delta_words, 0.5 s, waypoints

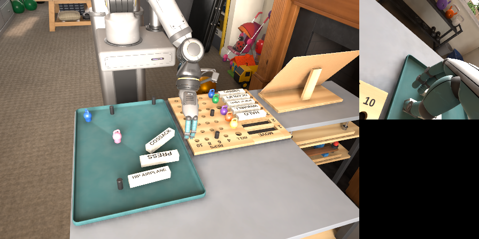R 50 457 563, -1 100 0, -2 0 -100, 24, tips 13 21 104, 18 58 105, 4 58 105. Base. Camera 548, 3 60 80, 100 -5 0

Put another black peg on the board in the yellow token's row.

R left 177 down 22 near 135 cw 12 tipright 1 open 1t500500500i500500500m500500500 B500500500
